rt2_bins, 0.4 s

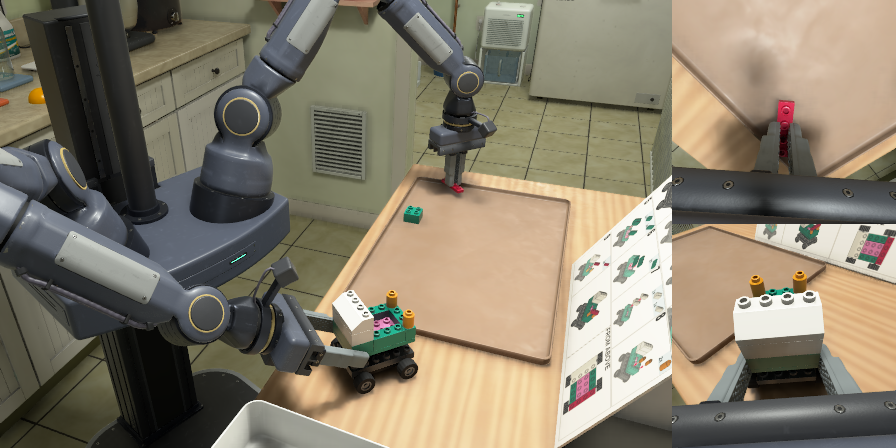R 513 -11 57, 34 80 -49, 92 -39 0, 63. L 312 541 35, 0 0 -100, -39 -92 0, 8. Base. Camera 936 -464 609, -60 62 -51, 72 69 -1

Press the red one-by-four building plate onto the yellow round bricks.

0 128 128 128 128 128 128 132 141 102 176 128 128 128 255 128 128 128
